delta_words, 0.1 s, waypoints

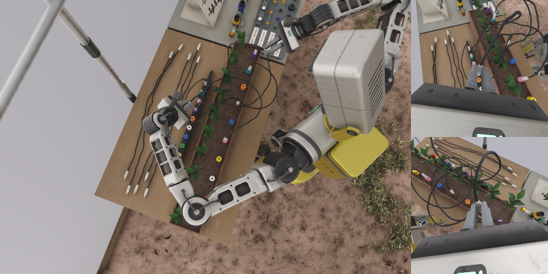R 238 831 514, -67 73 -13, -35 -16 92, 10. L -67 861 303, 43 71 55, 68 14 -72, 10. Base. Camera 1135, 0 98 20, 100 0 0

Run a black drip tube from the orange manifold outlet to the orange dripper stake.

R left 20 down 30 near 30 tipnear 6 tipleft 7 close 10 L down 50 away 10 tipaway 3 cw 1 tipright 8 close 10 B500500500
